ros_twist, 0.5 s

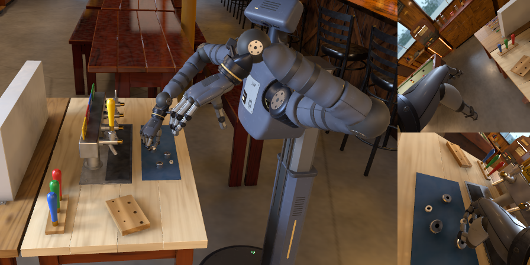R 425 -295 37, 0 0 -100, 66 75 0, 4, tips 17 33 106, 18 60 108, 6 43 69, -10 41 62, -22 39 56. L 403 440 529, 0 0 -100, -100 0 0, 96, tips 15 12 123, 21 -106 124, 4 -106 125, -13 -107 122, -28 -104 102. Base. Camera 608 1285 969, -21 -86 -47, -98 20 6

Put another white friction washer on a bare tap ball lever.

right_twist: {linear: {x: 0.088, y: -0.074, z: 0.193}, angular: {x: 0.00, y: -0.01, z: -0.30}}
right_gripper: {position: 0.002}
right_thumb: {thumb_x: 0.000, thumb_y: 0.000, thumb_z: 0.000}
right_index: {index_x: 0.000, index_y: 0.000, index_z: 0.000}
right_middle: {middle_x: 0.000, middle_y: 0.000, middle_z: 0.000}
right_ring: {ring_x: 0.000, ring_y: 0.000, ring_z: 0.000}
right_little: {little_x: 0.000, little_y: 0.000, little_z: 0.000}
left_twist: {linear: {x: 0.000, y: 0.000, z: 0.000}, angular: {x: 0.00, y: 0.00, z: 0.00}}
left_gripper: {position: 0.096}
left_thumb: {thumb_x: 0.000, thumb_y: 0.000, thumb_z: 0.000}
left_index: {index_x: 0.000, index_y: 0.000, index_z: 0.000}
left_middle: {middle_x: 0.000, middle_y: 0.000, middle_z: 0.000}
left_ring: {ring_x: 0.000, ring_y: 0.000, ring_z: 0.000}
left_little: {little_x: 0.000, little_y: 0.000, little_z: 0.000}
cmd_vel: {linear: {x: 0.000, y: 0.000}, angular: {z: 0.000}}
